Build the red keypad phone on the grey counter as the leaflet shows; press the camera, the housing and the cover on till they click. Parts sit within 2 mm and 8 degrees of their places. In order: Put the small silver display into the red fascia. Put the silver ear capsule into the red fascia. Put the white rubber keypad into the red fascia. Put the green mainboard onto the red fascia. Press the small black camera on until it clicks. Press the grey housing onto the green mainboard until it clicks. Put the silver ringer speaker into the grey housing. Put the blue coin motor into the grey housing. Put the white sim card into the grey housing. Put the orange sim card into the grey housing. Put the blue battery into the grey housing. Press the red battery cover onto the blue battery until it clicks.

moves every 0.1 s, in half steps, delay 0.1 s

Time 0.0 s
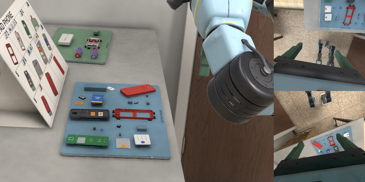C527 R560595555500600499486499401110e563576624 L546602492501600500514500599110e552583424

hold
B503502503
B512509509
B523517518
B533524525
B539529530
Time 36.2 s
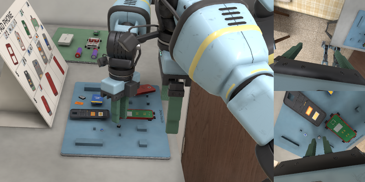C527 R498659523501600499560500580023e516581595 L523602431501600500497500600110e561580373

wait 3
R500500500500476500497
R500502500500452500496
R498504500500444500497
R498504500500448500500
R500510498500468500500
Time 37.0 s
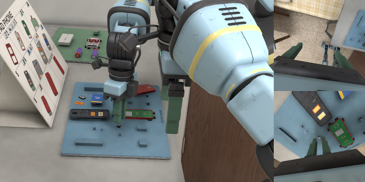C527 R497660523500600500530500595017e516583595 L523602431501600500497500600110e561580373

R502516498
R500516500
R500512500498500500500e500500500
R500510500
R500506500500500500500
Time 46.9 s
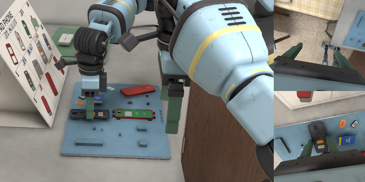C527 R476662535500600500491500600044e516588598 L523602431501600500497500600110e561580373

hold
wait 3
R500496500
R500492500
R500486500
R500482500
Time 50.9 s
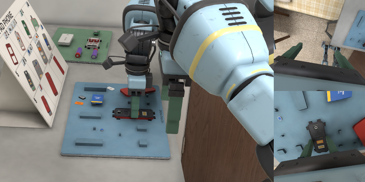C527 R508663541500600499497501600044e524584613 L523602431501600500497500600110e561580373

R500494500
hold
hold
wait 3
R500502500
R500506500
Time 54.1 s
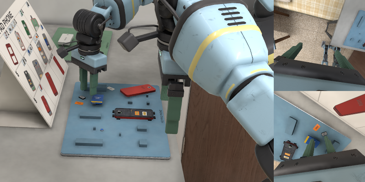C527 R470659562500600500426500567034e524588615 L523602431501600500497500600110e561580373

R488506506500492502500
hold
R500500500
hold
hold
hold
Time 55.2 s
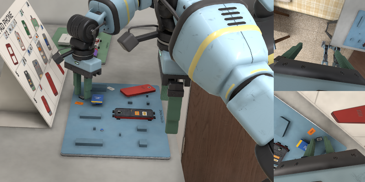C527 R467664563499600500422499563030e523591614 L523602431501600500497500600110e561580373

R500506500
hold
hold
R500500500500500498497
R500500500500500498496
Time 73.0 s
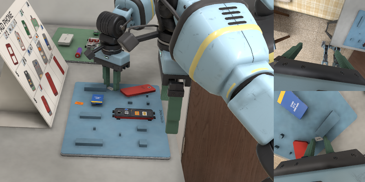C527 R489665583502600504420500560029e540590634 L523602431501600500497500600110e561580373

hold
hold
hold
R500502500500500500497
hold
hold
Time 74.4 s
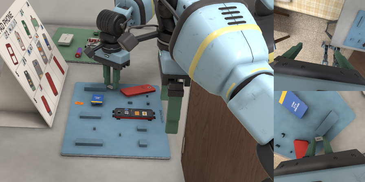C527 R489662584502600504420499560025e540590634 L523602431501600500497500600110e561580373

R508474486500508500500
R517482473500516500500
R527490459500526500500e490484488
R538496445500534500500e486488486
R544498435500540500500e481490479
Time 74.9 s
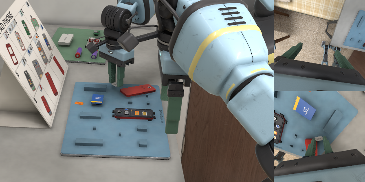C527 R495658574503600503433500574025e539587632 L523602431501600500497500600110e561580373

R548498429500544500500
R550500428500546498500
R550500424500546498500
R548502425500546500500
R546502429500544500500
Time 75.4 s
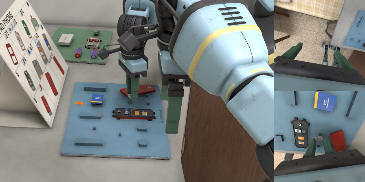C527 R508658554505600502470500595025e531584623 L523602431501600500497500600110e561580373

R542502437500538500500e471488459
R534506451500530498500
R523508467500522498500
R513508480498514500500
R506506492
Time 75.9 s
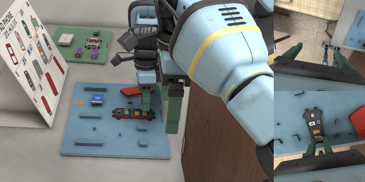C527 R516660542506600500495500600025e525583615 L523602431501600500497500600110e561580373

hold
R502500498500500500500
R500500500
hold
hold
R500500500
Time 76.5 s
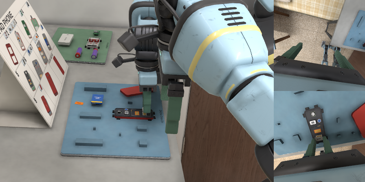C527 R517660542505600500496500600025e525584615 L523602431501600500497500600110e561580373

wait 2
R500506500
R500512500
R500512500
R500508500
R500504500
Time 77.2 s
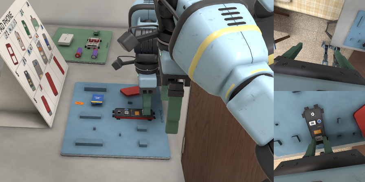C527 R517662542506600500496500600025e524585615 L523602431501600500497500600110e561580373

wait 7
R498500498
hold
R500500500500500500505
hold
hold
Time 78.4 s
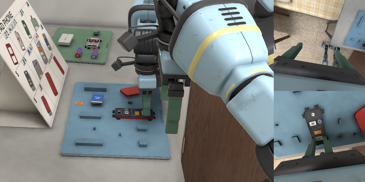C527 R516662541505600500496500600030e524585615 L523602431501600500497500600110e561580373

hold
hold
hold
R500496500
R500492500500500500470
R500494498496500500500
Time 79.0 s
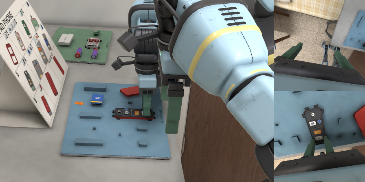C527 R516661541505600500496501600030e525585615 L523602431501600500497500600110e561580373

R500498496490500502500
R500500492482502501500
R498500488474502501500
R496498484466500501500
R499498482462500503500e535522547
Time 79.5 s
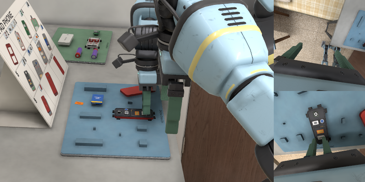C527 R516661539504598480496520598006e530589623 L523602431501600501497499600110e561580373

R498498484464502503500e535522541
R498496486470502501500
R500498490478502501500
R500500494486500502500
R500504496
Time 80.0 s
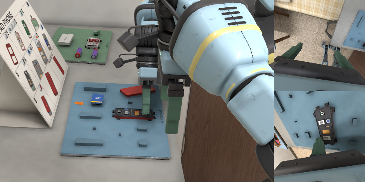C527 R516660535502590456496544590000e537594632 L523602431501600501497500600110e561580373

R498508498
R500510500
R500508500
hold
hold
R502504502
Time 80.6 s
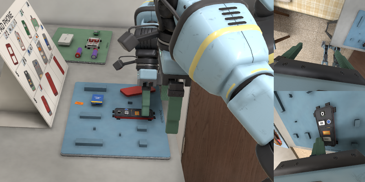C527 R516662535502590456496544590000e537595631 L523602431501600500497500600110e561580373

R502504504
hold
R502506504
R500506506
hold
hold
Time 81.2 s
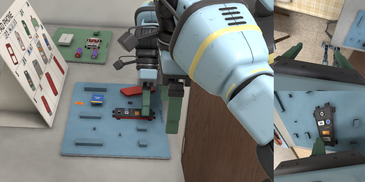C527 R516662536502590456496544589000e537595632 L523602431501600501497500600110e561580373

hold
hold
R502502502
hold
hold
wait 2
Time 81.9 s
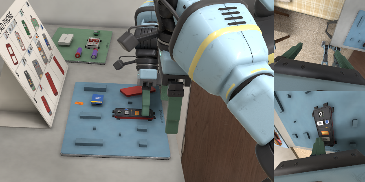C527 R516662536502590456496544590000e537595632 L523602431501600500497500600110e561580373

R500502500
hold
R500498500
R500496498500500500514
R500492498500500500512
R500492500504500500530
R500496504510500500500
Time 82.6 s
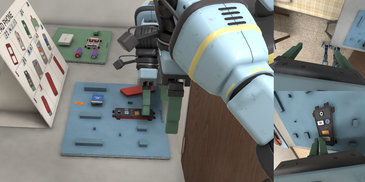C527 R516661536502590456496544590012e537594632 L523602431501600500497500600110e561580373

R500500508520500501500
R500502516534500501500
R499500518542500501500e460458447 Le500500500
R501498518544500503500
R502496516538500503500
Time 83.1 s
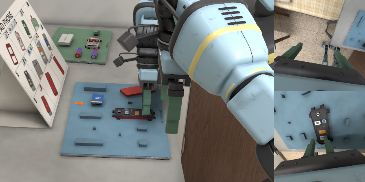C527 R516661539501598483496517598030e528586621 L523602431501600500497500600110e561580373

R500496512526500501500
R500500506514500500500
R500500502506500500500
hold
hold
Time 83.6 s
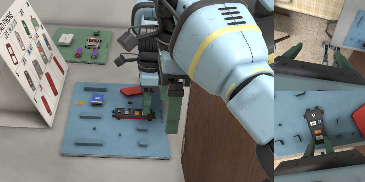C527 R516660541500600500496500600030e525583615 L523602431501600500497500600110e561580373

hold
R494494502500494500509
R484490504500488500500
R468490507500476500500
R450492512500462502500
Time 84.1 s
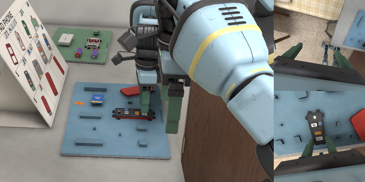C527 R512658542500600500486500599039e525583616 L523602431501600500497500600110e561580373

R433496516498448502500
R419500518498440502500e500506502
R413500519498434502500e496502494
R411500519498430504500e494510494
R409500521498428504500e492514492
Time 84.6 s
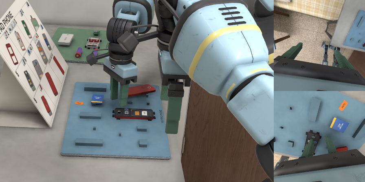C527 R490658547498600498434500575039e525585616 L523602431501600500497500600110e561580373

R411500521498430504500
R415502519498434502500
R427502516498442502500
R442506512498454502500
R460508509498466502500
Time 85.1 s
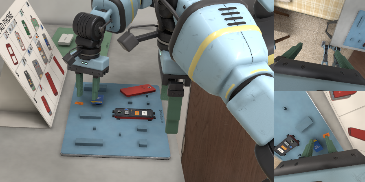C527 R469658552498600495404500528039e522590611 L523602431501600500497500600110e561580373

R478508503500480502500
R488506502500490502500
hold
R498500500500500500500
R500500500
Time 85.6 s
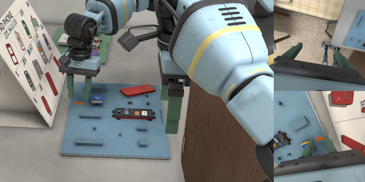C527 R466660553498600495402499518039e521591610 L523602431501600500497500600110e561580373

hold
hold
R500512500500500500496
R500522500
R500522500
R500516500
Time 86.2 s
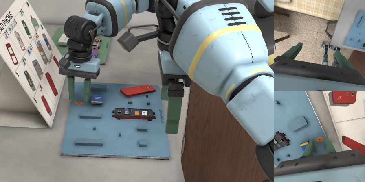C527 R466663553498600495402499518035e520593610 L523602431501600500497500600110e561580373

R500510500
R500506500
R500504500
R500506500
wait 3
R500504500
R500502500500500500497
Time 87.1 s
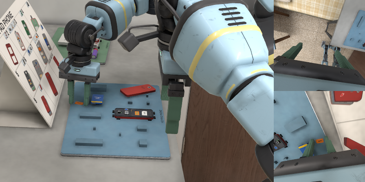C527 R466665553498600495402499518035e520594609 L523602431501600500497500600110e561580373

hold
R500502498498500500496
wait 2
R500502500500500500500
R500502500500500500497
hold
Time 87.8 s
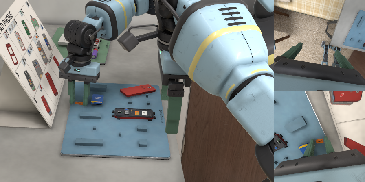C527 R466665553498600494402499518028e520594610 L523602431501600500497500600110e561580373

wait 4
R500502500500500500497
hold
hold
R500502500500500500496
hold
hold
R500502500500500500497
hold
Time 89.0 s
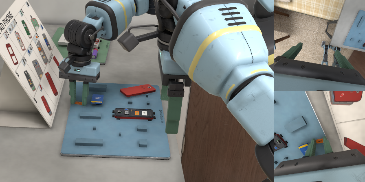C527 R466665553498600495402499518025e520594610 L523602431501600500497500600110e561580373

hold
R500502500500500500496
R500502500500500500509
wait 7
R500500500
R500496500
R500486500
R500478500
R504476500500494500500
R512476498500486500500
R524480495500474500500e506484508
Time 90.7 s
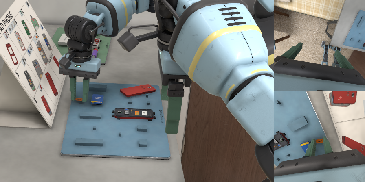C527 R467660553498600494401499515025e521592611 L523602431501600500497500600110e561580373

R536488491500458500500e510486514
R550496488500444498500e508494512
R561500484500432498500e509498516
R563500482500426500500
R569502484500424498500
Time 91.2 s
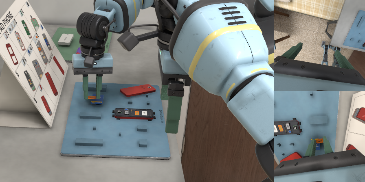C527 R479658550500600495406499466025e524590615 L523602431501600501497500600110e561580373

R569498482500422498500
R569500484500424498500
R569500482500422500500e504492506
R567500482500424500500
R563500484500430498500
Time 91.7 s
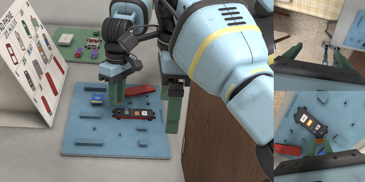C527 R498658545503600497455499411025e525589617 L523602431501600501497500600110e561580373

R556502486500436498500
R542506489500450498500
R530508493500466500500
R518508495500480500500
R508506498500490500500
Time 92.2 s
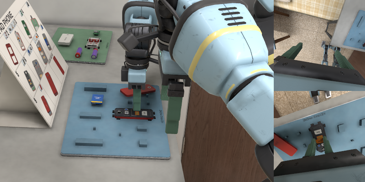C527 R511659541504600499501499400025e524590616 L523602431501600500497500600110e561580373

hold
hold
R500500500
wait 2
R500506500
R498512500498500500500
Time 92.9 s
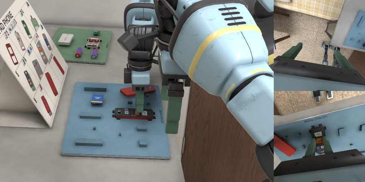C527 R511660541504600500504499400025e524591616 L523602431501600500497500600110e561580373

R498512500
R500508500e500496500
R500504500
hold
R500502500
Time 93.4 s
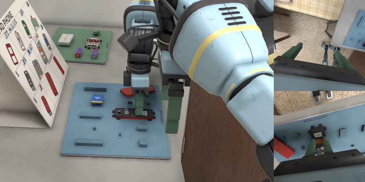C527 R511662541504600499504499400025e524591616 L523602431501600500497500600110e561580373

hold
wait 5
R498500502
R498500502500500500514
R500500500
hold
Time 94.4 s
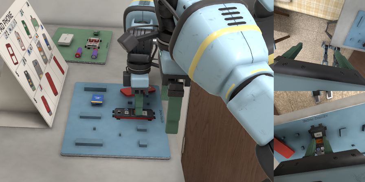C527 R511662542504600499504499400032e524591616 L523602431501600500497500600110e561580373

R500500500500500500497
R500500500
R500500500500500500497
hold
R500500500500500500497
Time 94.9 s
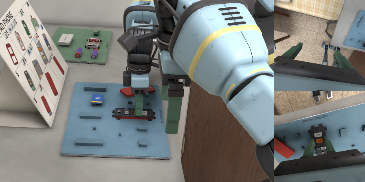C527 R511662541504600499504499400034e524591616 L523602431501600500497500600110e561580373

hold
hold
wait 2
R500496500
R500492500502500500470
R500492502504500500500
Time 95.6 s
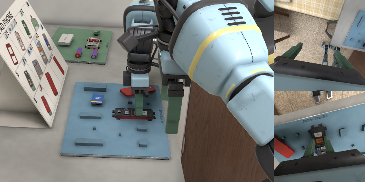C527 R511662542504600499504499400027e524591616 L523602431501600500497500600110e561580373

R498496504508500502500
R498498508518500505500
R496498512528500505500
R496498514534500505500
R496498516536500505500
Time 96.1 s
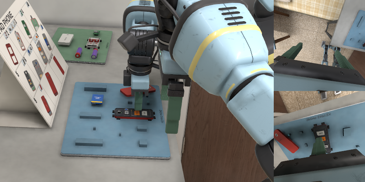C527 R510661544501598519504519402000e520587608 L523602431501600500497500600110e561580373

R496496516534500505500
R496496514530500505500
R498498510522498505500
R498498504514498502500
R500504502
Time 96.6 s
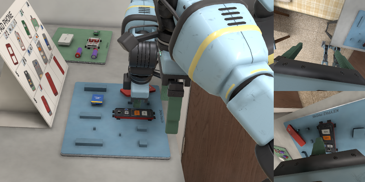C527 R509660547497591542503542409000e516585597 L523602431501600500497500600110e561580373

R502510502
R500510502
R500506500e500494498
R500504500e500496498
R500502498
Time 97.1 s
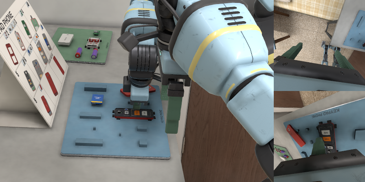C527 R509662547497590543503543410000e516585596 L523602431501600500497500600110e561580373

hold
R500502498
R502502496
hold
R500500498
R500500498
